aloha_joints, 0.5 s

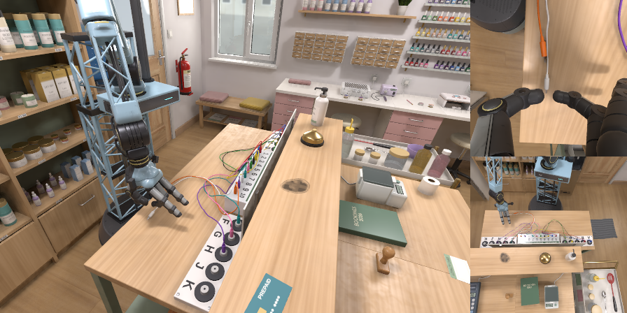R joints 43 41 10 114 -10 23 -45, 562 -327 55, 5 2 -100, 94 33 5, 14, tips 0 -20 158, 30 123 158, 0 17 160, -30 125 157. Torso joints 594. Camera 1168 -727 682, -46 72 -52, 83 56 4
[0.745, 0.724, 0.179, 1.997, -0.183, 0.407, -0.781, 0.09, 0.000, -0.020, 0.158, 0.030, 0.123, 0.158, 0.000, 0.017, 0.160, -0.030, 0.125, 0.157, 0.594]

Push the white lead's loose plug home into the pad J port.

[0.749, 0.724, 0.179, 1.999, -0.183, 0.406, -0.783, 0.09, 0.000, -0.020, 0.158, 0.030, 0.125, 0.158, 0.000, 0.017, 0.160, -0.030, 0.125, 0.156, 0.594]
